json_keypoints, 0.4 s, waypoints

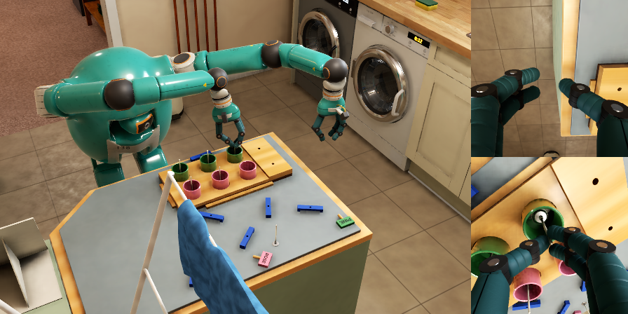R 400 270 106, 18 14 -97, 47 86 22, 0, tips 0 -8 145, 12 6 147, -12 6 146. L 566 527 155, 1 -1 -100, -8 -100 1, 21, tips 0 19 145, 12 -19 147, -12 -18 146. Base. Camera 1627 -313 1120, -71 34 -62, 45 89 -2
{"right": {"points": [378.1, 253.0, 223.2, 395.6, 261.7, 104.3, 404.9, 278.8, 108.6], "thumb": [0.0, -7.9, 144.9], "index": [11.5, 5.6, 146.6], "middle": [-11.5, 6.2, 146.0]}, "left": {"points": [564.9, 527.6, 274.7, 564.2, 506.5, 154.8, 567.3, 547.2, 154.6], "thumb": [0.0, 19.4, 145.4], "index": [11.5, -18.9, 147.0], "middle": [-11.5, -18.2, 146.1]}, "base": [0.0, 0.0, 0.000]}

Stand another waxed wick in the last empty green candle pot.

{"right": {"points": [378.6, 252.5, 217.5, 395.9, 261.1, 98.6, 405.5, 278.5, 103.0], "thumb": [0.0, -7.6, 144.6], "index": [11.5, 4.3, 146.3], "middle": [-11.5, 7.0, 145.9]}, "left": {"points": [564.8, 527.5, 274.8, 564.1, 506.4, 154.9, 567.2, 547.1, 154.7], "thumb": [0.0, 19.5, 145.3], "index": [11.5, -19.0, 146.9], "middle": [-11.5, -18.3, 146.1]}, "base": [0.0, 0.1, 0.000]}
